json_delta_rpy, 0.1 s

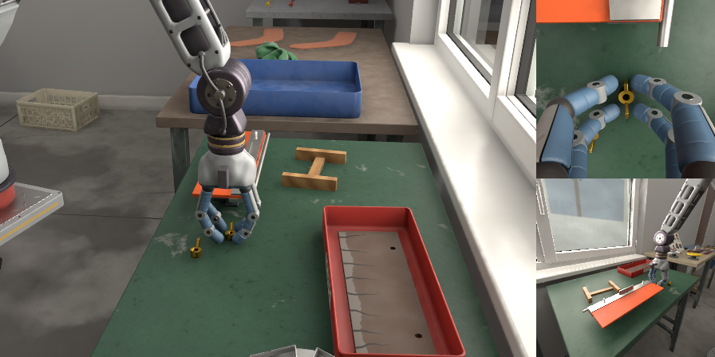R 438 -440 17, 1 0 -100, 31 -95 0, 13, tips 19 -15 146, 18 14 147, -18 14 147, -18 -15 146. Base. Camera -381 -846 532, 84 35 -42, 38 -92 0

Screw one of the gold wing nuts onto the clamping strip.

{"arm": {"grip": 0.04, "thumb": {"thumb_x": 0.0, "thumb_y": 1.0, "thumb_z": 0.0}, "index": {"index_x": 0.0, "index_y": -1.8, "index_z": 0.2}, "middle": {"middle_x": 0.0, "middle_y": -1.2, "middle_z": 0.0}, "ring": {"ring_x": 0.0, "ring_y": 1.1, "ring_z": 0.0}}}
